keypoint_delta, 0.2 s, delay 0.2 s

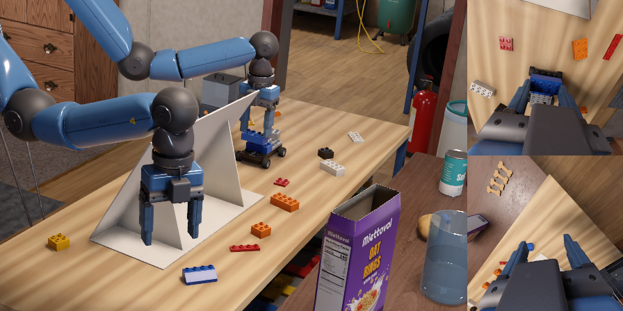R -62 647 1156, 0 100 0, -92 0 -40, 73. L 110 724 1870, 0 100 0, -88 0 48, 57. Base. Camera 1687, 3 39 92, 100 -7 0

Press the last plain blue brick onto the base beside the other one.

R500500500 L500511500509500495491500504 B500500500
